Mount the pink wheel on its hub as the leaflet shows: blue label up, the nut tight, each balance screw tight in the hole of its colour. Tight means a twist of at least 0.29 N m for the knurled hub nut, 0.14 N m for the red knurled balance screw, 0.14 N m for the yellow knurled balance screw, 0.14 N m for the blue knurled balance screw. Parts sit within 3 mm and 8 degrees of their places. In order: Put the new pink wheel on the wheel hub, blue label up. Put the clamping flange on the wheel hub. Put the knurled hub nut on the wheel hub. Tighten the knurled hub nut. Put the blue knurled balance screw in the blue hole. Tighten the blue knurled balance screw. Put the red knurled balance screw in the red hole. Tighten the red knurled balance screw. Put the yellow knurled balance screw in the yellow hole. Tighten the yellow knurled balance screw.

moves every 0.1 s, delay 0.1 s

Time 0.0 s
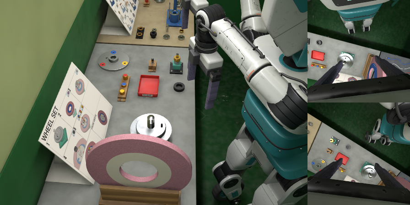C545 R537676517500600500533500405128e589625569 L537674436500600500532500405128e578626376

hold
B500500497
B500500491
B500500482
B500500472
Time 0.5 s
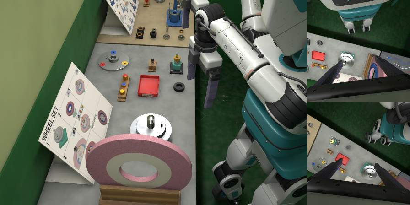C545 R538676518500600500531500405128e590625569 L537674437500600500531500405128e577626376

L500500501 B500500463
R501500501 B500500455
B500500448
B500500441
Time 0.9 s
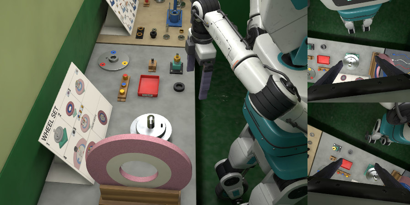C545 R546676529500600500519500402128e602626573 L535674449500600500519500402128e569626382

L500500501 B500500434
R500500501 B500500429
B500500425
B500500422
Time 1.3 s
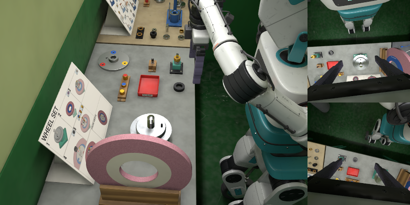C545 R563676544500600500499500400128e626626575 L536674468500600500499500400128e556626396

B500500420
B500500420
B500500420
B500500420
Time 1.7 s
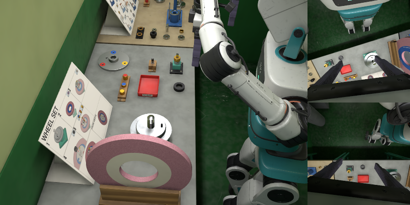C545 R586676557500600500475500403128e655626573 L541674490500600500474500403128e543626415

B500500422
B500500426
B500500431
B500500436
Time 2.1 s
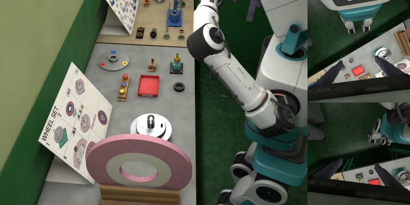C545 R611676564500600500453500412128e682626563 L552674509500600500453500412128e536626436

B500500442
B500500449
B500500457
B500500465
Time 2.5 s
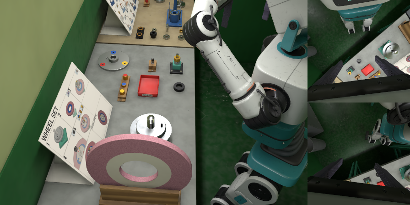C545 R628676566500600500440500420128e700626552 L561674520500600500440500420128e534626453

R499500500 L499500499 B500500474
B500500483
R498500500 B500500492
B494500498
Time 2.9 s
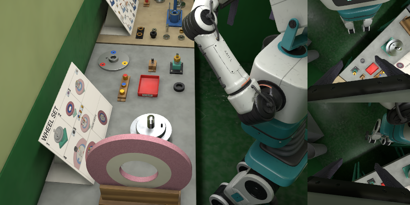C545 R637676565500600500433500425128e708626545 L567674525500600500433500426128e534626460

B483500501
R502499498 B469500501
B457500500
B447500499
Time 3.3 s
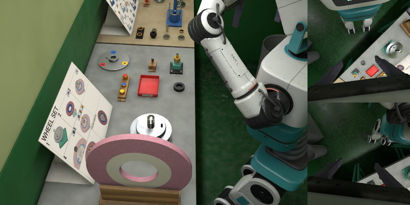C545 R644676559500600499433500425128e712625541 L573674519500600500433500426128e539626456

B441500500
B439500500
B442500500
B447500500
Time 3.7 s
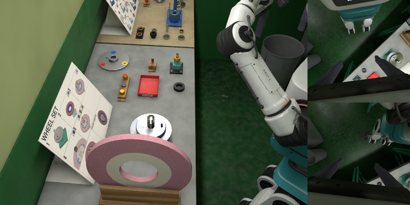C545 R663676541500600500433500425128e731625524 L593674502500600500433500426128e558626439

B456500500
B467500500
B480500500
B493500501
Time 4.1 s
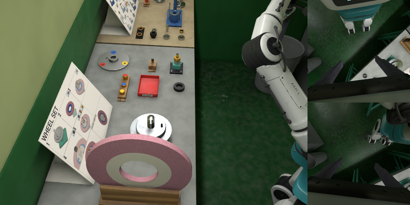C545 R676676530500600500433500425128e746626511 L605674491500600500433500426128e572626426

B500500508
B502500519
R499500500 L499500499 B501500531
B500500543
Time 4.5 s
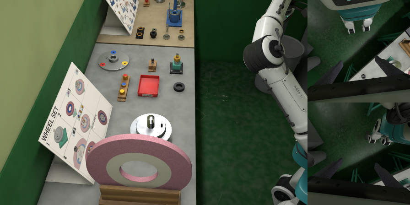C545 R672676530500600500436500423128e745626512 L603674488500600500436500423128e573626422

B499500553
R499500500 L499500500 B499500561
B499500567
B500500573
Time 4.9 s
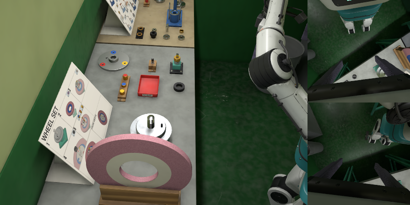C545 R654676529500600500450500413128e730625522 L593674476500600500450500414128e574626408

B500500576
R499500500 B500500577
B500500576
B500500573
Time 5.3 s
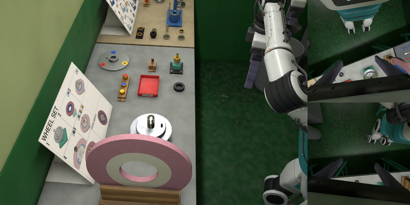C545 R629676523500600500471500404128e705625534 L582674457500600500471500404128e579626387

B500500568
B500500561
B500500553
B500500543
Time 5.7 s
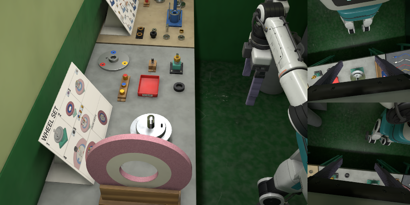C545 R609676513501600500491500400128e680625539 L576674439500600500491500400128e588626369

B500500532
R501500501 B500500521
B500500509
R501500501 L501500501
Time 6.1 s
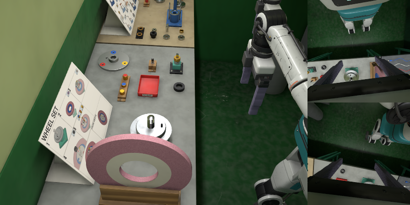C545 R601676508500600500500500400128e668625540 L575674431500600500499500400128e594626361

hold
L500500501
hold
hold
hold
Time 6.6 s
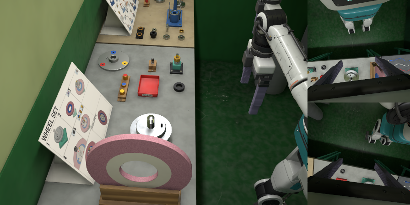C545 R602676508500600500500500400128e668625540 L575674431500600500499500400128e594626361

R494511498491503500460 L498500504505508498460
R487524496482507499460 L495501508510516496460
R480534491475509499460 L491500510514522496460
R477537484472511498500e490549528 L490498509516525497500
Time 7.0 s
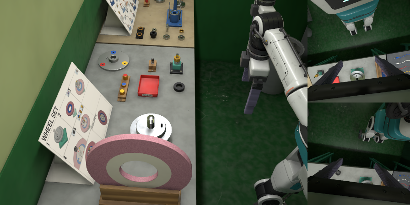C545 R598683507501598482493482402128e666632545 L574674434504599509483510402128e592629359

R476539475470512497500e490550523 L489496506517527500460
R475538467470513497469e492547517 L487494504517529503478
R474536460470514496500e492537511 L486493501517529507500
R473532455470515494500 L486492499516528510500
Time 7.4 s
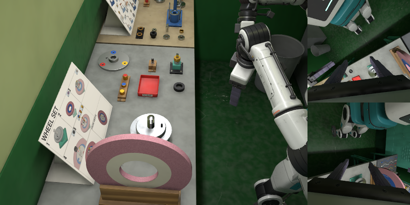C545 R587699494497580440474441423080e661653555 L569672436512594531445532423088e586638352

R474526450471517492500 L485491496515528512500
R474522448472517490500 L484490495513528515500e498512485
R473518447473518488500 L483490493511527518500e499508487
R473514447474519486500 L483489492510526520500e499508488
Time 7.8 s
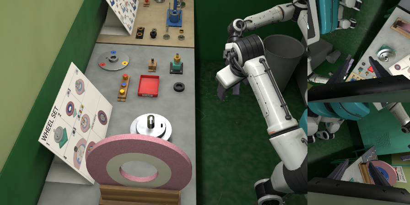C545 R577710476490552415453422458080e655668558 L563669435511589545416532456080e584645345

R473512448476519484500 L482490491508526521500e500507489
R473511450478519483500 L481491490506525522500
R473510452479519481500 L480491490504524524500
R473511454481520479500 L479491490502524525500
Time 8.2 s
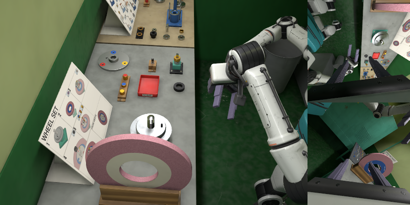C545 R566716453474523406429429502080e646689556 L555664431503585553400506495080e584648340

R474513456483520478500 L477492490500523526500
R474516459484520477500 L475493489498522526500
R475520460486520476500 L473494488496521527500
R477523462488520475500e454510477 L471495488494521527500e502497496
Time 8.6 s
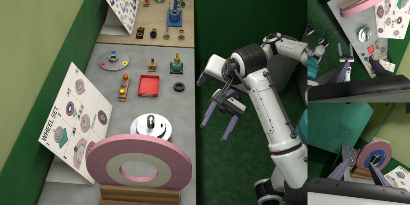C545 R553723431450510414417467544080e635705548 L543660426488583555413465534080e584649338

R479528464491520476500e455513470 L468497487491520527500e502495498
R481534465494520476500 L465498487489519527500e501496500
R483533466496521478500 L461500486487518526500
R486533466499522480500 L457503484484517525500
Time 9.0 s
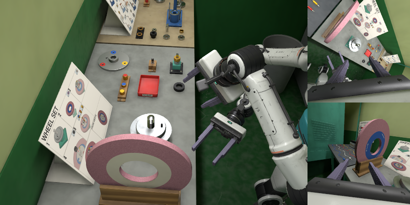C545 R544736414432521430429503570080e616712535 L529659420470582549446443562080e585648338

R488529469502523483500 L454506482481516525500
R490524472504524487500 L451509480479514524500
R492513475506526492500 L448513477477513522500
R494501479508527497500 L447517474474512520500e498499510
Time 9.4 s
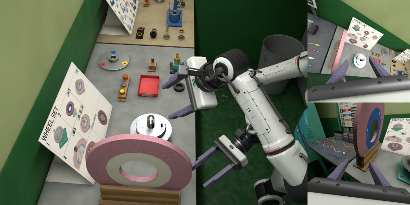C545 R539747400419539457459514590080e604725508 L508662412451580535484453587080e584648341

R497484484508528502500 L448522471472510517500
R498472488507528507500 L451524471472508515500
R490472493506523509500 L460530477478505511500
R477481498504515508500 L471536485485503507500
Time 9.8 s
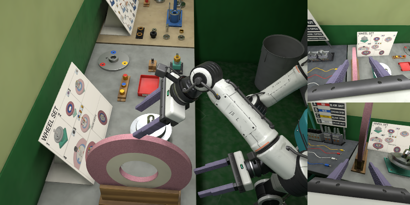C545 R538741394408539492493504600080e601729473 L489670401438577514504485599080e583649346

R463494502502507505500 L480540493492502503500
R455505504500502502500 L487541499
R456509503 L492536501
R462508503 L494530501
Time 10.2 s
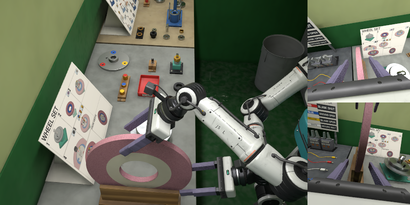C545 R521738394405532508508500600080e599724463 L479689397434575505508500600080e580657348

R471507502 L495523500e498507500
R479505502 L496517501e499505500
R489503501 L498508500
hold
